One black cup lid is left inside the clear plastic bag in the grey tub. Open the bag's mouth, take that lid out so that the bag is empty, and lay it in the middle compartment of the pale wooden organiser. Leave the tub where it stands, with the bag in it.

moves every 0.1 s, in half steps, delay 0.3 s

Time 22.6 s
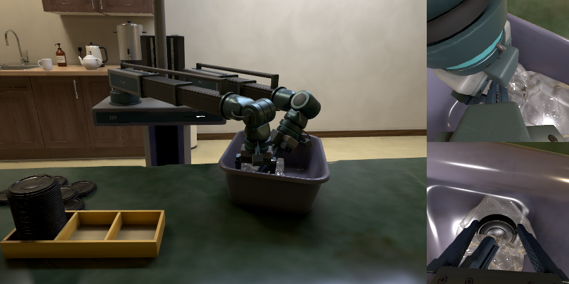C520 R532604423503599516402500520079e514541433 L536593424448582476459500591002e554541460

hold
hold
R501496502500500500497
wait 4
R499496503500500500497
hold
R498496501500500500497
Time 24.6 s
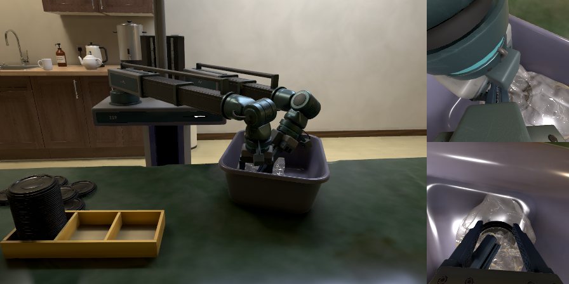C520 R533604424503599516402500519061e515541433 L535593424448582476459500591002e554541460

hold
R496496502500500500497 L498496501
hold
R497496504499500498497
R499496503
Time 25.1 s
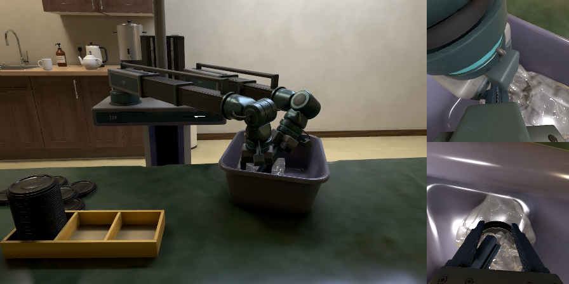C520 R533603424503599516402500519055e515541433 L535593424448582476459500591002e554541460

R497496504498500501497
hold
R497496504499500498497
hold
R497496504499500498497
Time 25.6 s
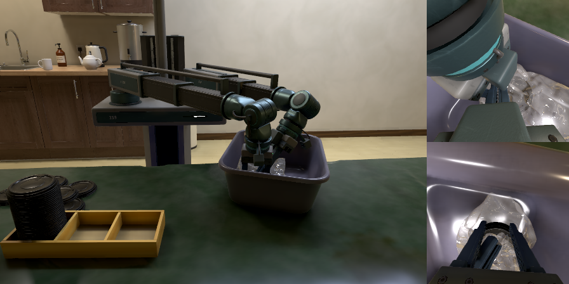C520 R533604423503599516402499519047e515541433 L535593424447582476459500591002e554541460

hold
R496496505500498500497
hold
R496496505500500500497
hold
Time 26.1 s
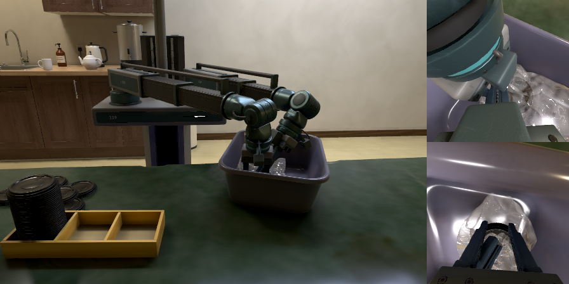C520 R533604423503599516402500520042e515541433 L535593424447582477459500591002e554541460

R495496503497500499497
hold
R494496505500498500497
hold
R494496505499500498497
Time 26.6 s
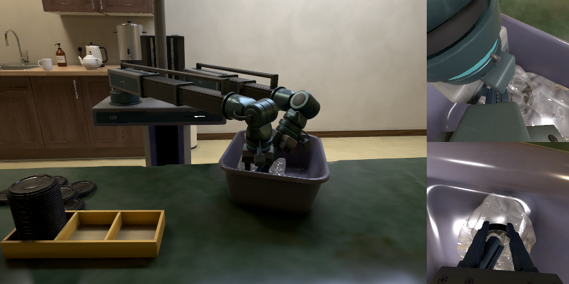C520 R533604423503599516402500520036e515541433 L535593424447582477460500591002e553541460

R493496504499500498500
R491496505500500500497
hold
hold
hold
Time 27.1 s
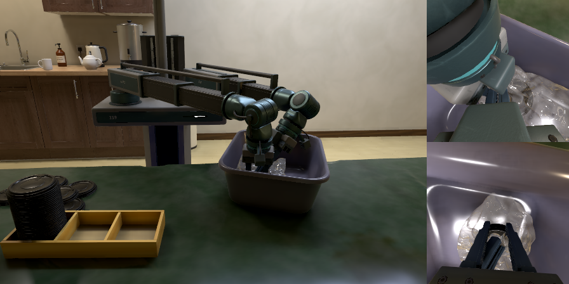C520 R533603423503599516402500519032e515541433 L534593424447581477460499592002e553541460

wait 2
R491488505e493492504 L507490496e504492498
R491476505e493480504 L507480496e504480498
R491472505e493476504 L505474497e504476498
R491478505e494482505 L506482499e504482498
hold
R493496504499498498497 L508498498
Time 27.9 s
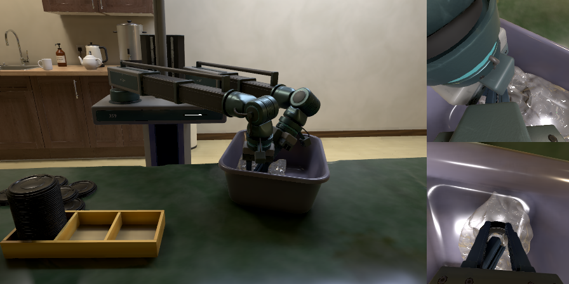C520 R533601423503599516402499520030e515539433 L534590424447581477460499592002e553539460

hold
hold
R491496505
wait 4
R491496505500500500516 L507498496499498498490
hold
hold
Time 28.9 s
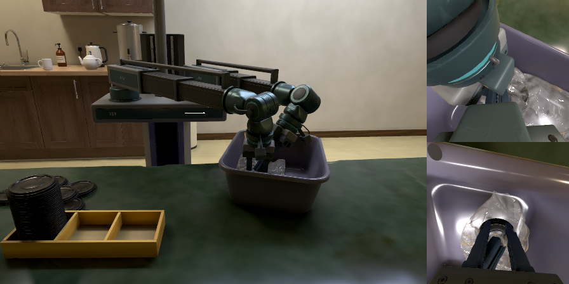C520 R534599423503599516402500519029e515537433 L534589424447581477460499591002e553537460

hold
L504498500499500498500
hold
hold
R495498496492500493500
R491498487485500488500
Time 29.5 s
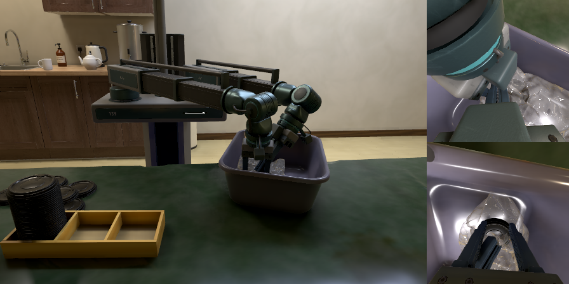C520 R533599423502599516402499520045e515537433 L535589424447582477459500591002e554537460

R485496476479500481500
R484494468476502476500
R484488468479504472500
R489480474482502469500
R494474479485500467500
